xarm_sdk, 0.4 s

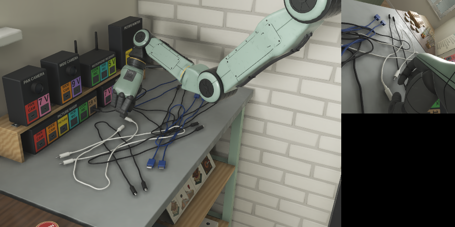R 655 -95 30, 21 3 -98, -16 99 -1, 11, tips 23 35 129, 24 77 130, 8 53 89, -14 48 79. Base. Camera -47 1004 707, 39 -80 -46, -90 -45 2
arm.set_servo_cartesian([655.5, -95.5, 29.8, -179.7, 11.9, -170.9])
arm.set_gripper_position(79)
arm.move_thumb(22.5, 35.0, 129.2)
arm.move_index(23.9, 77.0, 130.5)
arm.move_middle(8.3, 52.5, 89.0)
arm.move_ring(-13.6, 48.5, 79.4)
base.move(0.0, 0.0, 0.0)

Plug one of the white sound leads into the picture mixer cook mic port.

arm.set_servo_cartesian([648.7, -95.9, 40.7, -180.1, 12.3, -201.6])
arm.set_gripper_position(78)
arm.move_thumb(22.7, 34.5, 128.5)
arm.move_index(23.8, 76.9, 130.5)
arm.move_middle(8.4, 52.5, 89.1)
arm.move_ring(-13.6, 48.0, 79.2)
